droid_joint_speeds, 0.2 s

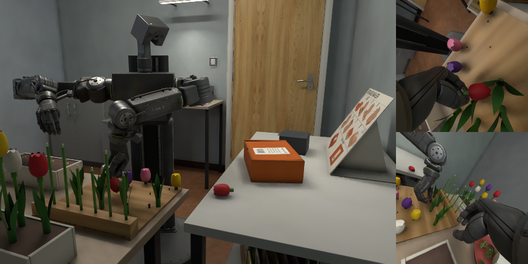R joints 53 91 -45 137 74 -46 40, 439 -248 197, 19 24 -95, 93 27 26, 18, tips 13 24 104, 18 54 105, 3 55 106, -10 55 102, -23 57 92. L joints 95 8 -104 69 115 -74 -148, 545 -52 74, 40 -42 -81, 83 -20 52, 4, tips 12 -30 104, 18 -49 105, 4 -45 104, -10 -42 103, -23 -44 92. Torso joints 594. Base. Camera 1402 179 413, -97 4 -23, 4 100 0

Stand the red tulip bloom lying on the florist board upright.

[-0.03, 0.01, -0.04, 0.01, -0.07, 0.05, 0.02, 0.77, 0.000, 0.000, 0.000, 0.000, 0.000, 0.000, 0.000, 0.000, 0.000, 0.000, 0.000, 0.000, 0.000, 0.000, 0.000, 0.10, 0.12, -0.04, 0.24, 0.07, 0.06, 0.09, 1.00, 0.000, 0.000, 0.000, 0.000, 0.000, 0.000, 0.000, 0.000, 0.000, 0.000, 0.000, 0.000, 0.000, 0.000, 0.000, 0.017, 0.000, 0.000, 0.00]
